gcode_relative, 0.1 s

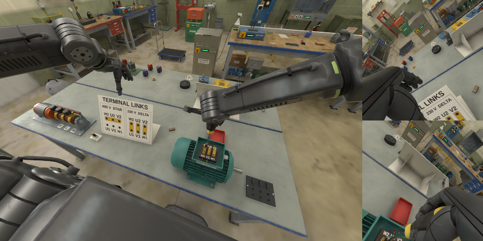R 453 16 410, -4 -2 -100, 98 -17 -4, 20, tips 13 22 104, 18 51 105, 4 59 104, -11 51 101, -23 53 92. L 443 370 528, 0 0 -100, -98 -21 0, 81, tips 13 10 103, 18 -89 104, 3 -90 105, -11 -90 102, -24 -88 86. Base. Camera 126 29 802, 61 21 -77, 33 -94 0

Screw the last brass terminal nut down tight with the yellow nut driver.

T1 G91 G1 X-2.0 Y-1.8 Z0.1 A-0.1 B0.1 C11.4 S4.9
T2 G91 G1 X0.4 Y-0.5 Z0.0
